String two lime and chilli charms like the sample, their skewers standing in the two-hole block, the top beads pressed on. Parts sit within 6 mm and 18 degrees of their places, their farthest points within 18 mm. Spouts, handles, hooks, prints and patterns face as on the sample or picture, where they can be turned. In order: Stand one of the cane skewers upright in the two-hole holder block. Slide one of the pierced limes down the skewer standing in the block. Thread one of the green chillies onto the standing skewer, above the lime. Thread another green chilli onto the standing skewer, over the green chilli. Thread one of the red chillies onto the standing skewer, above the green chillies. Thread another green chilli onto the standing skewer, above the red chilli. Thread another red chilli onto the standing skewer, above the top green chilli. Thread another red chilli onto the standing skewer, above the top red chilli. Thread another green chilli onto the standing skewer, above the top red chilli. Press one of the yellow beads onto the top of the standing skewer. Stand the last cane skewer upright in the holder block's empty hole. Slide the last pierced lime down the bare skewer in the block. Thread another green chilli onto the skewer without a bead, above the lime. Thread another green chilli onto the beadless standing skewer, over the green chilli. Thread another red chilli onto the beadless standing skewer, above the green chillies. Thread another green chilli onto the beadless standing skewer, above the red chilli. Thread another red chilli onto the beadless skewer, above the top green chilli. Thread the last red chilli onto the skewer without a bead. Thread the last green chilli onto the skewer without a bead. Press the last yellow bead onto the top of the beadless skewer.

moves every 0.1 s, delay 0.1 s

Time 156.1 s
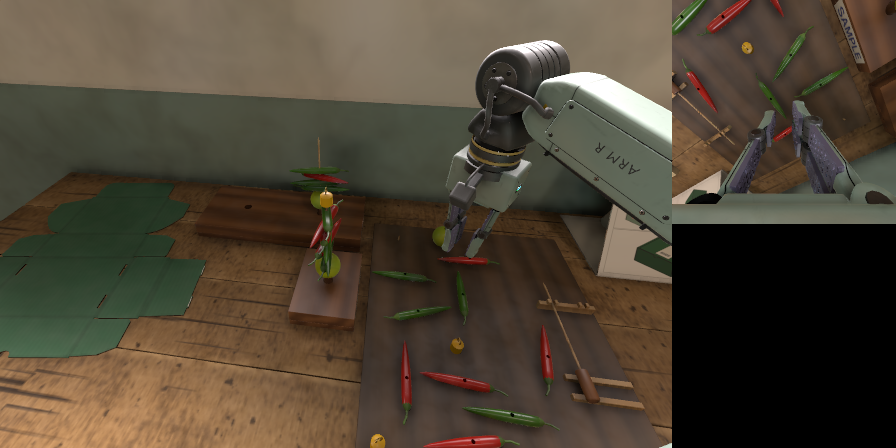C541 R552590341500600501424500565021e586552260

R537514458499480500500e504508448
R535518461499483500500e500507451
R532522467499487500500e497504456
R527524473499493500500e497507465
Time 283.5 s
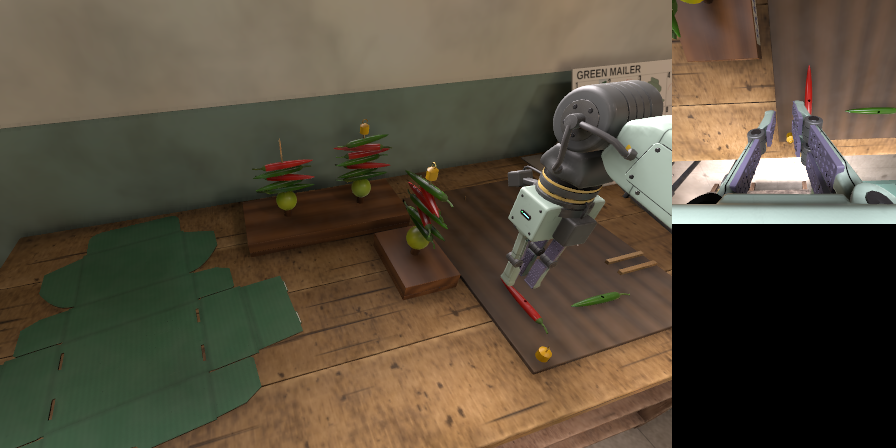C541 R572598334500600500597500525021e588554247

R524528505
R518523503500500499500
R510515502
R504506502
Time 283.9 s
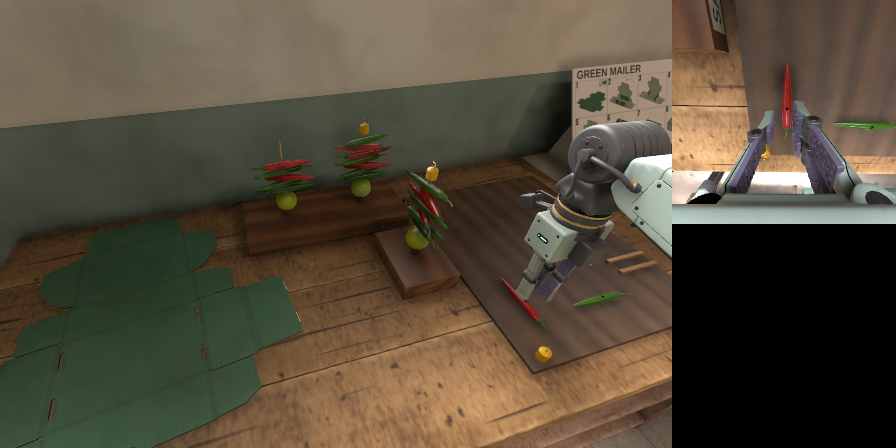C541 R581609336500600500596500529021e590561247

hold
hold
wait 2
R500504499
R500508499
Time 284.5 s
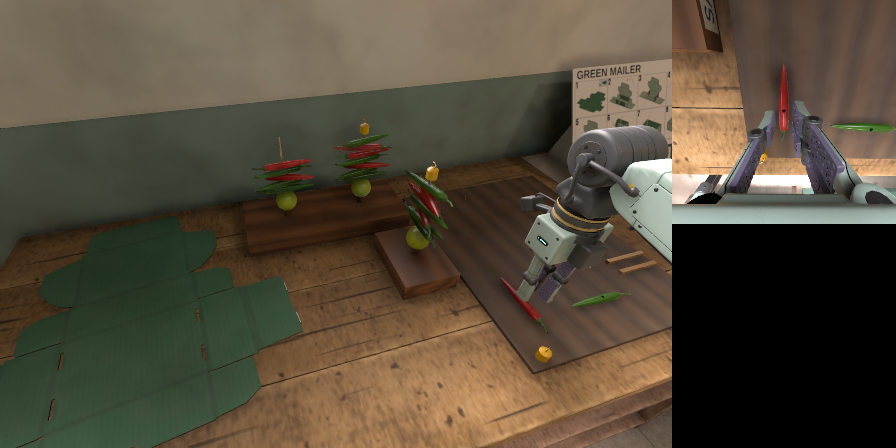C541 R582610336500600500596500529021e590561247

R500513500
R500516500
R500513500
R500509500
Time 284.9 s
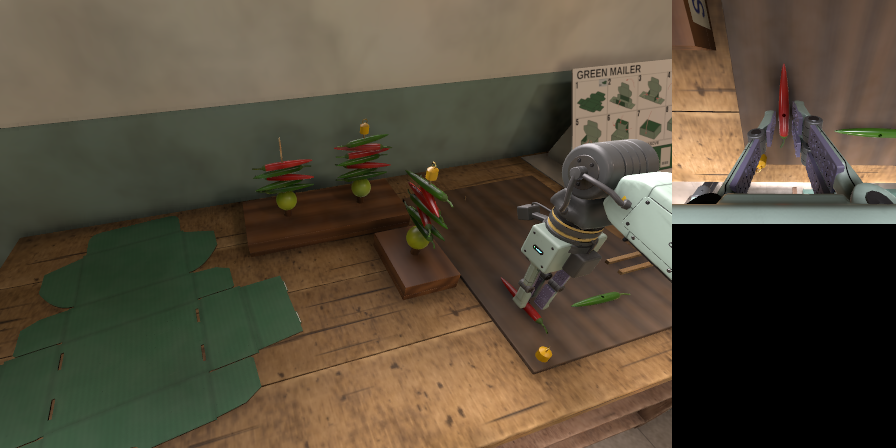C541 R582615336500600500596500529021e591564247

hold
hold
R500500500500499500488
hold
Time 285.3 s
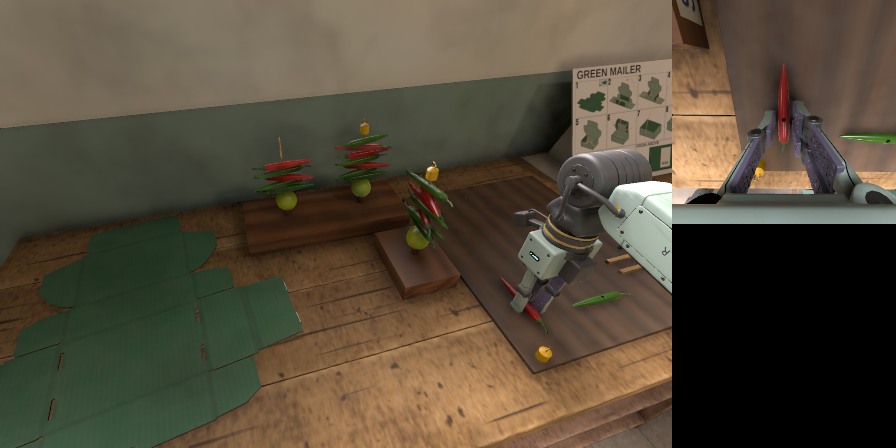C541 R582617336500600500596500529021e591565246

hold
hold
hold
hold
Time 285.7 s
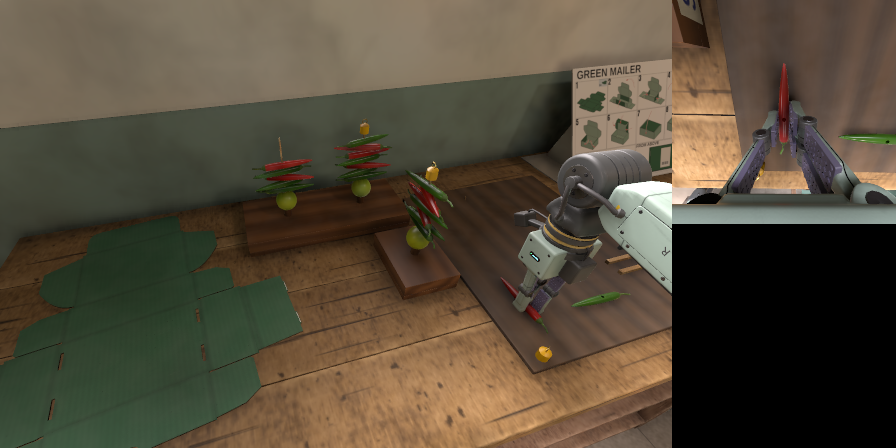C541 R582617336500600500596500529012e591565246

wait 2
R500493500
R500485500
R500471500
R499459500
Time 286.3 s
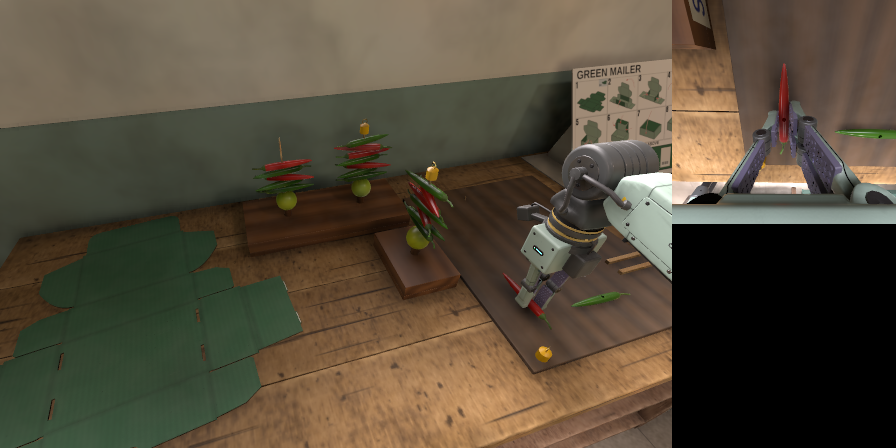C541 R582613336500600500596500529012e591564247

R491450496500498500500
R481447491500494500500
R469453485500489500500
R458461480499484501500
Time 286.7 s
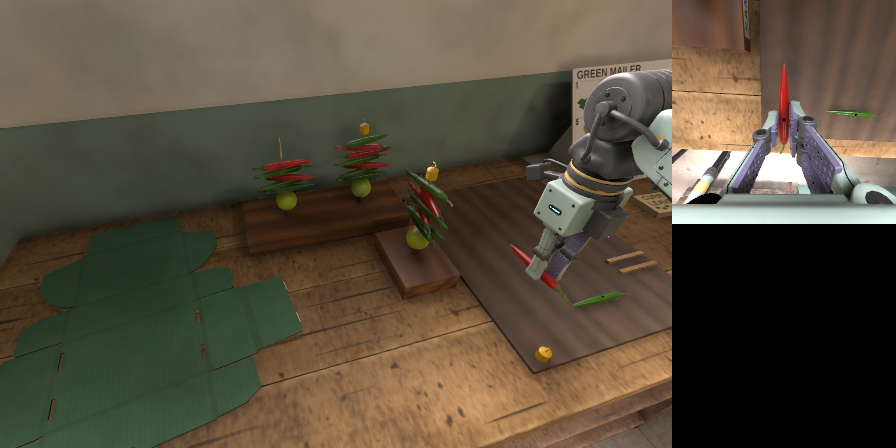C541 R574589332501600501593499538012e587551246

R453468479499482501500
R453471481499482501500
R453473488499481501500
R455477498499480501500
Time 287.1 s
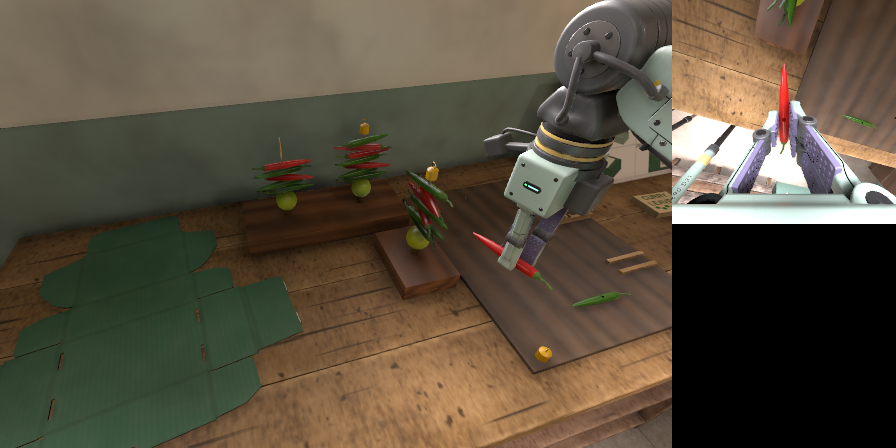C541 R556577325501600500581499559012e585546244

R454480509500480501500
R453483519500480500500
R452485530500480500500
R454487538500481501500
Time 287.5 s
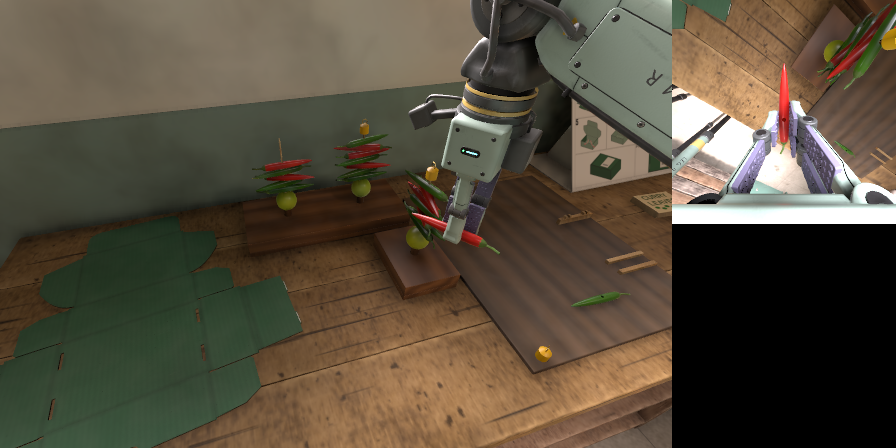C541 R536568331501600500559500581012e582541257

R457490543500483501500
R459492548501484500500
R462494550501484500500
R463496551501484500500
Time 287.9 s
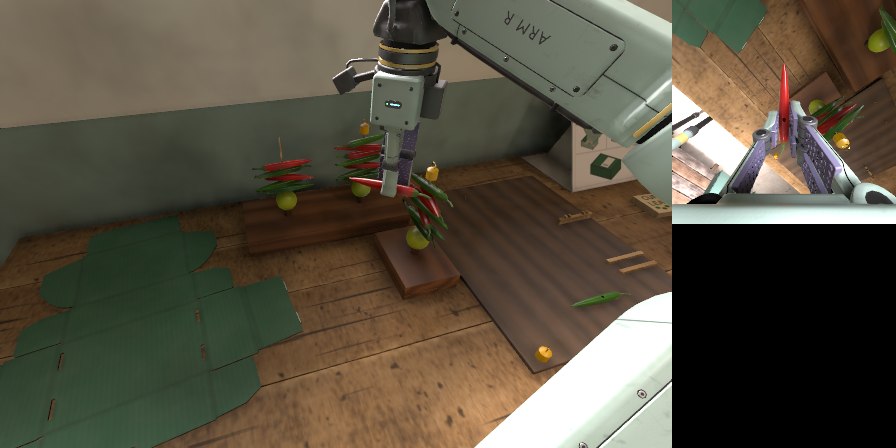C541 R517563350500600499536501593012e571536282

R464497552501484500500
R464496553502483500500
R462497553502483501500
R462498550501484500500
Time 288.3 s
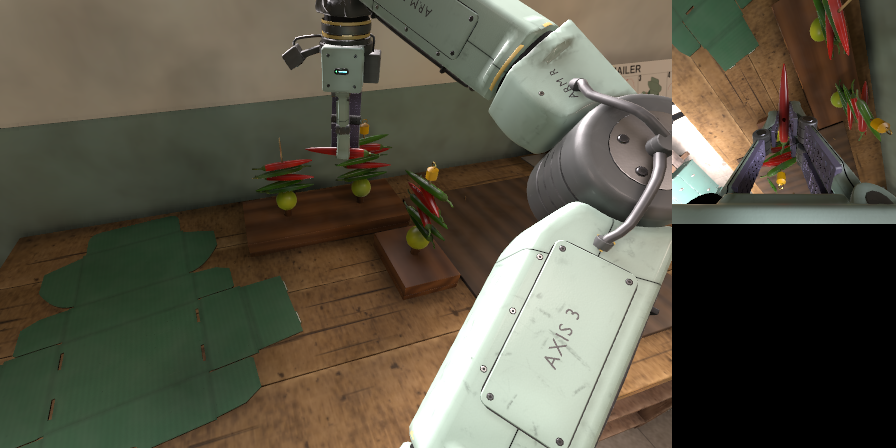C541 R501561372500600499511501599012e553535304

R464500543501487500500
R465502536502491500500
R466504530502495500500
R469505525
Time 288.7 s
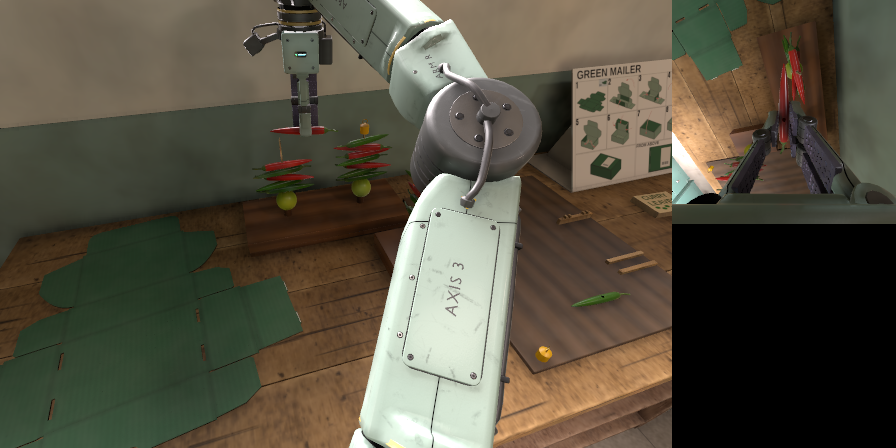C541 R484561390499600499494501600012e530537319

R476505518
R485504511
R494502506
hold
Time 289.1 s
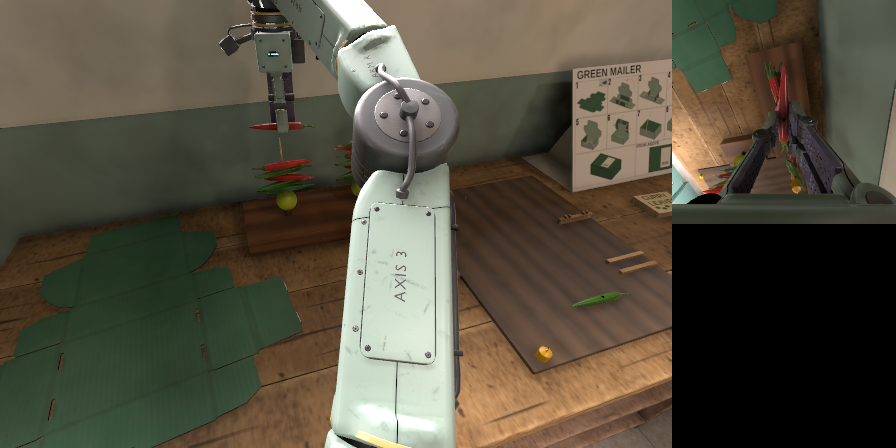C541 R475562396500600500493500600012e515539324

hold
hold
R499501495500500499500
R497501491
R497501491
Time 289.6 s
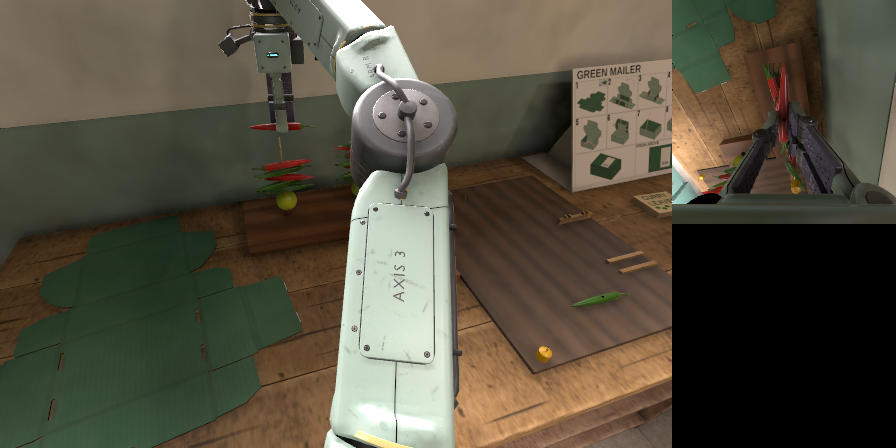C541 R474563396500600500493500600012e515539324

R498502493
R499504497
R500504500
R500505500
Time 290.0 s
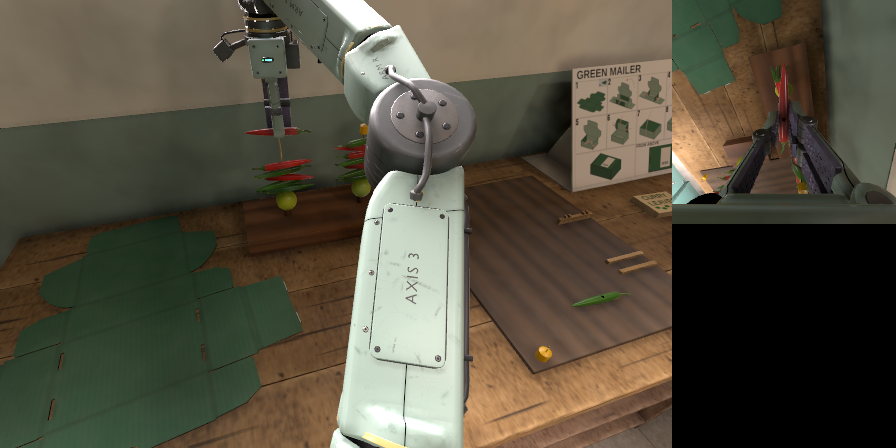C541 R473564393501600500493500600012e519539324

R500507500
R500509500
R500512500
R500517500
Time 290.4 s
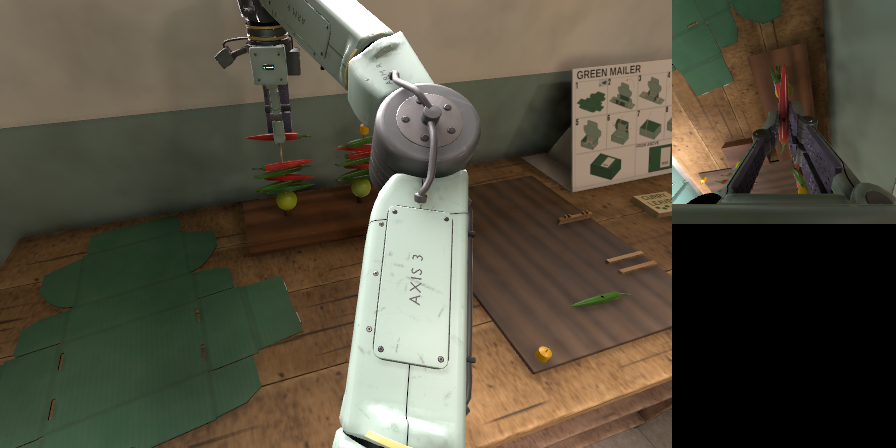C541 R473567393500600500493500600012e520540324

R500520500
R500520500
R500518501
R500513501
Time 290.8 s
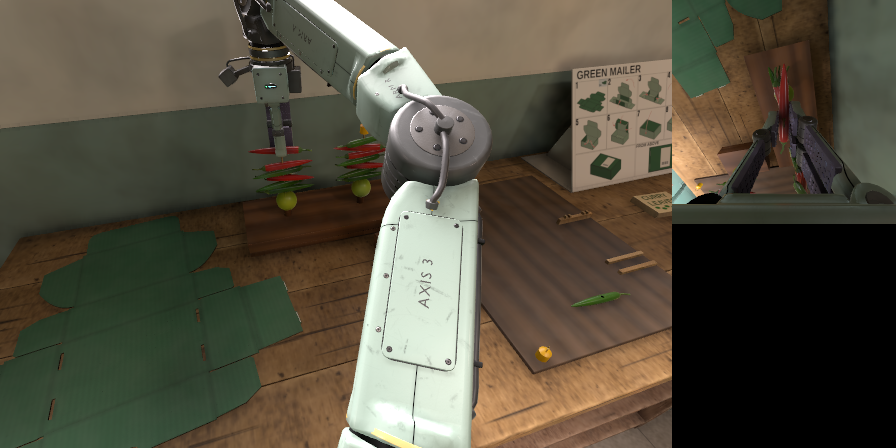C541 R473574393500600500493500600012e524543325

R501508500
R500504500
R500502500
hold
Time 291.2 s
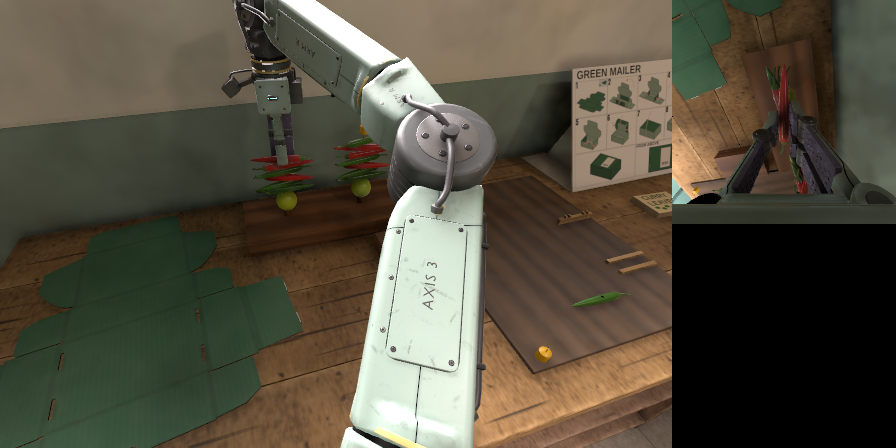C541 R473578393500600500493500600012e526545325

hold
hold
R500501501500500500510
R500501501500500500509
R500501500
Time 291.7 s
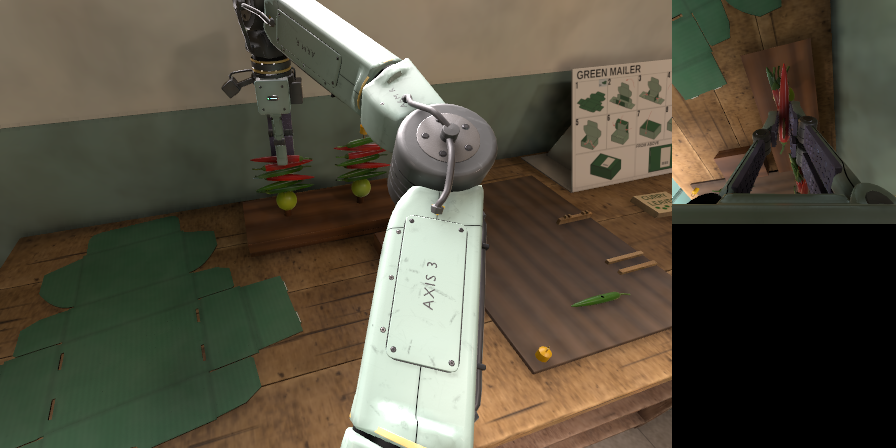C541 R473578393500600500493500600013e526545325

hold
hold
hold
R499496500
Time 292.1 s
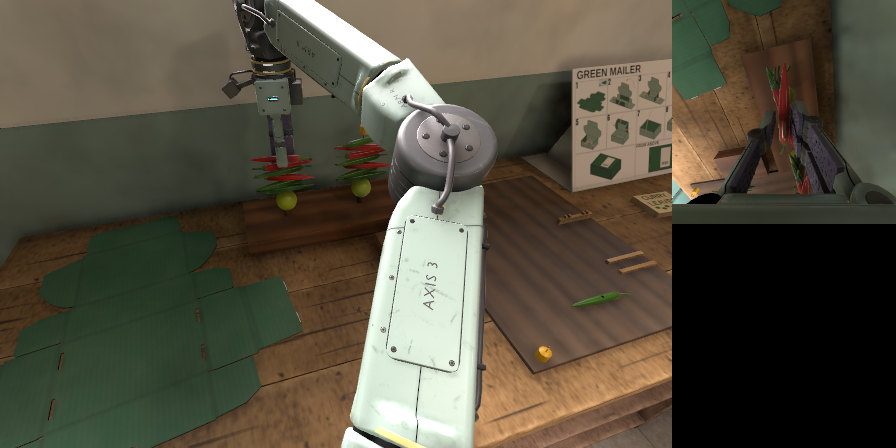C541 R473578393500600500493500600021e526545325

R499490500
R491485499
R477483498
R478481499500500502500
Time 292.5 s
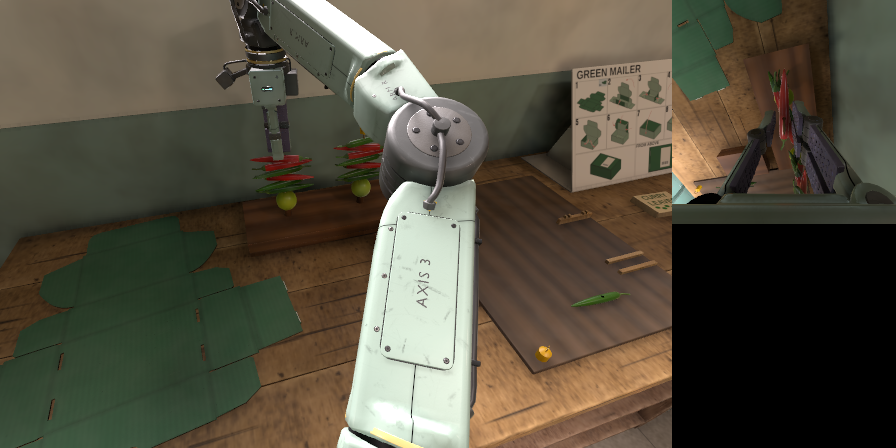C541 R470573393500600500493500600021e523543325

R496478500500500505500
R521476501499500508500
R542476502499500508500
R555478501500500506500
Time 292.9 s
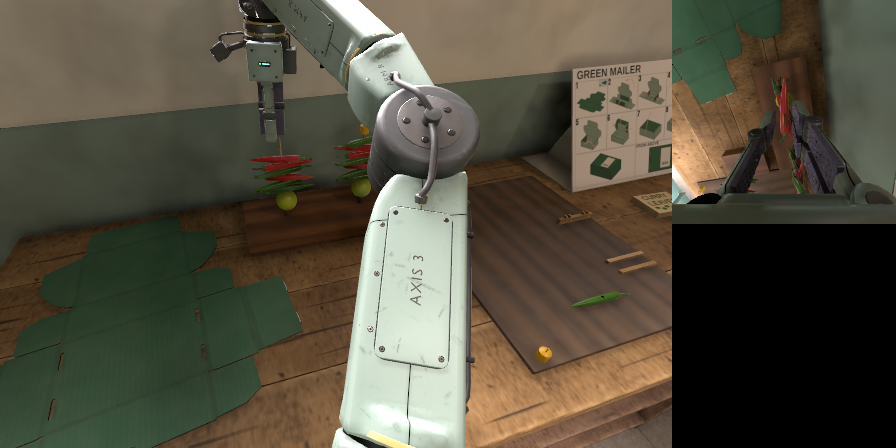C541 R473563393492600499493500600021e520540324

R559483498500500503500
R562488496
R563494493
R564499489
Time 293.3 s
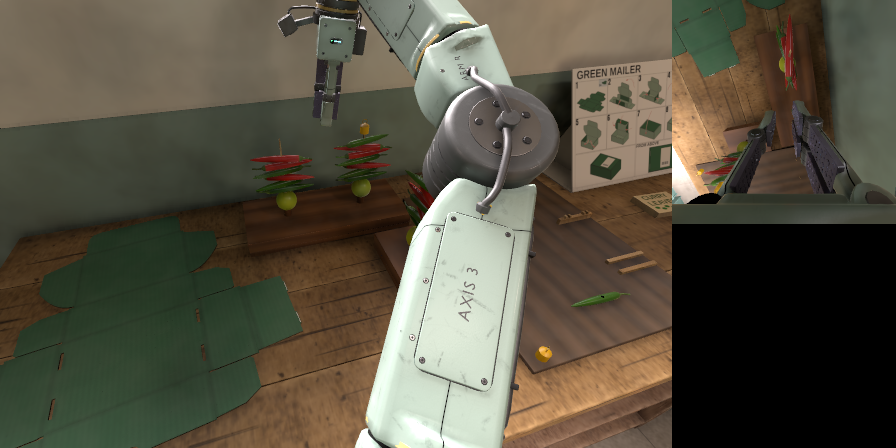C541 R499556392488599500493500600021e534538319

R563504486
R559507485
R561511483499499500500
R558513482499498500500
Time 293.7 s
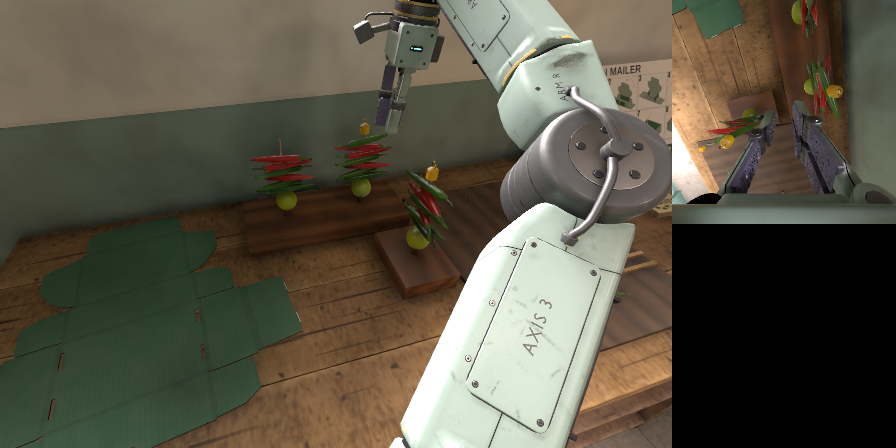C541 R526558385488599499493500600021e551540309

R558515480500497499500
R557517478500497499500
R557519476500497500500
R554520475500496500500e527505468
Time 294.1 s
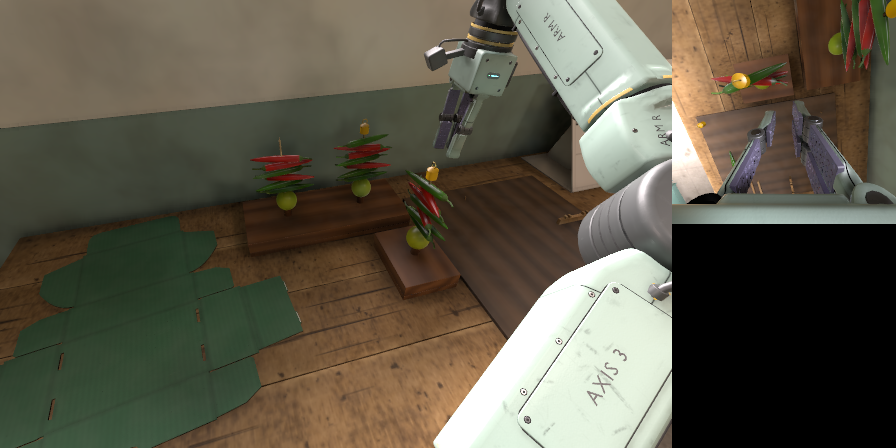C541 R551565376488599499489500599021e566544298

R554522473499496500500e524503465
R551523472499497500500e521506468
R550526471500497500500
R548526471500496499500e517507467
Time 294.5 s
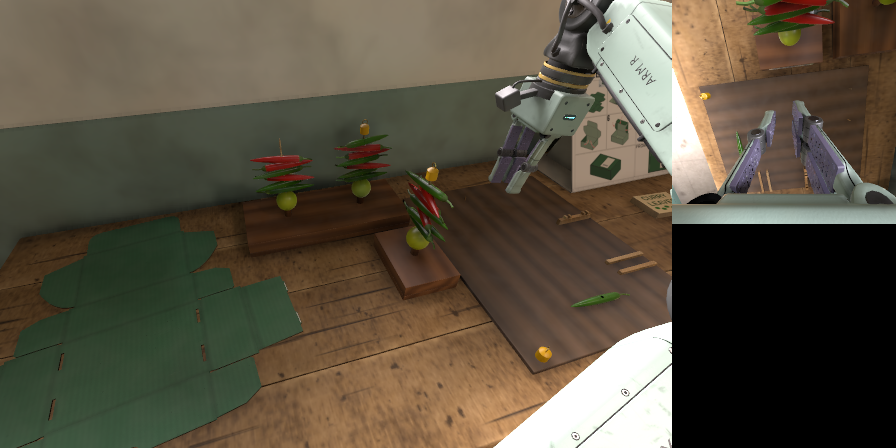C541 R575576364488599498484500599021e577548283

R549527469500496499500e515505467
R548528469500497498500
R548530469501497495500
R544531473501497493500
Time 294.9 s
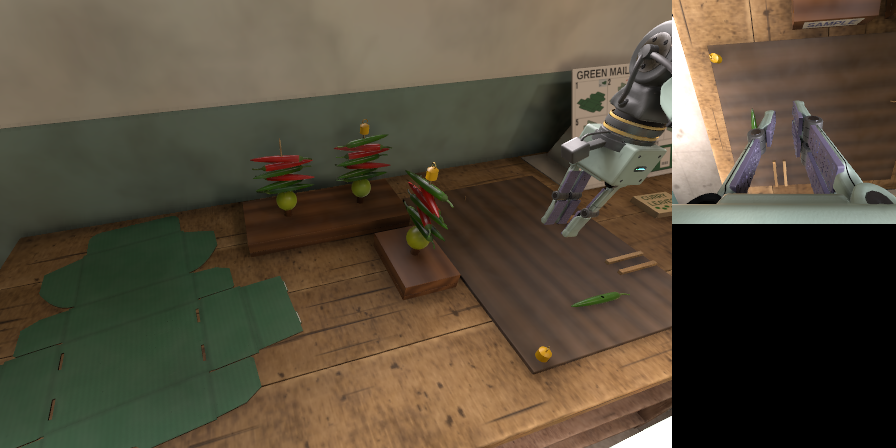C541 R596588351490599498478500598021e584552269

R539532476501498492500
R533532482501498493500
R527532486
R520529490
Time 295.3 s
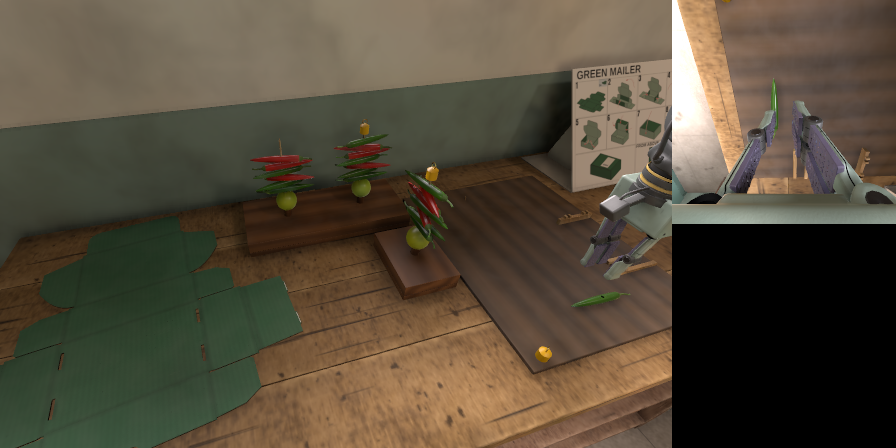C541 R612602341500600500475500597021e589558257

R512520495
R506511498
R503504499
hold
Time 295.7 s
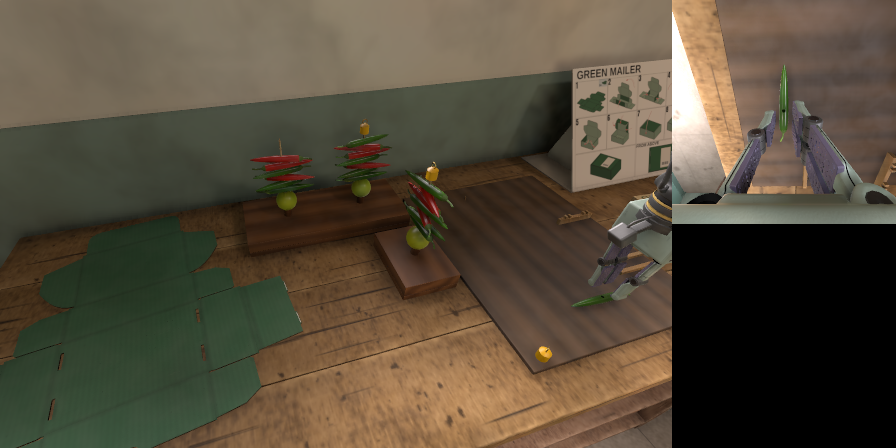C541 R617610339500600499475501597021e590563254

R500500500
R499500500
R499502500
R500505500501501500500
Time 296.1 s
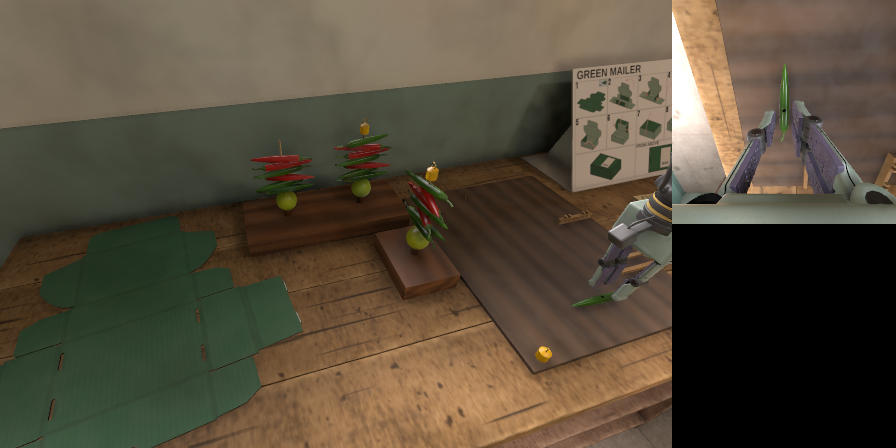C541 R617610339500600500475501597021e590563254

R500510500
R500515500
R500515500
R501511500
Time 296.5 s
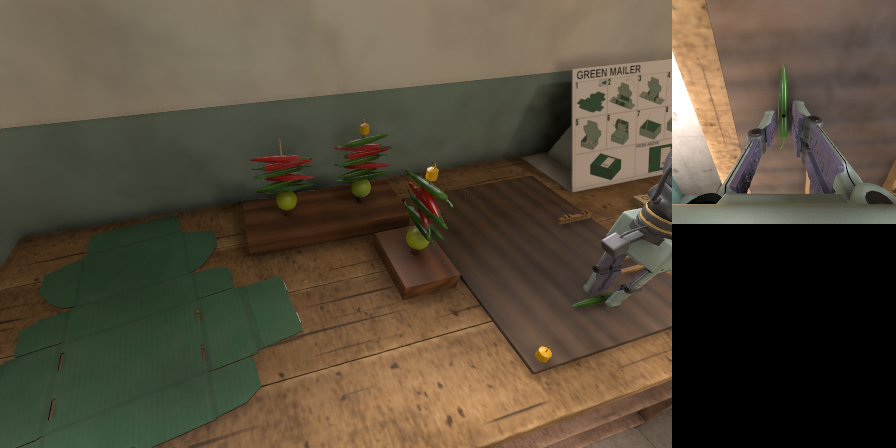C541 R617615339500600500476500597021e591565253

R500506500
R500502500
hold
R500500500500500501488
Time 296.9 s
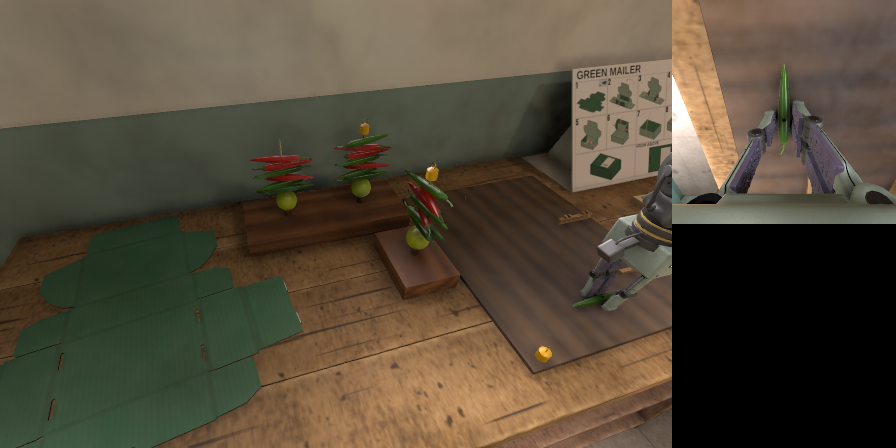C541 R617617339500600500476500597021e591567253

hold
hold
hold
hold
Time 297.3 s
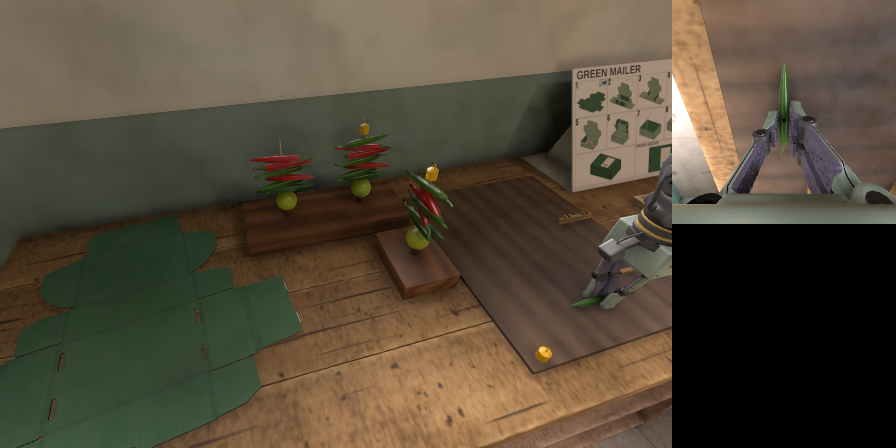C541 R617617339500600500476500597012e591567253

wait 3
R500494500
R500485500
R500471500
R499460501
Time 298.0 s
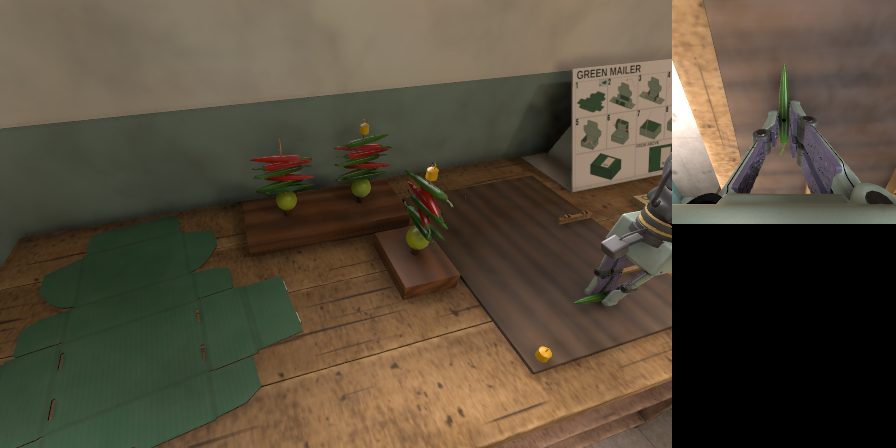C541 R617614339500600500476499597012e591565253

R490452507499501503500
R480451514498504507500
R467462524498515508500
R457476531498525507500
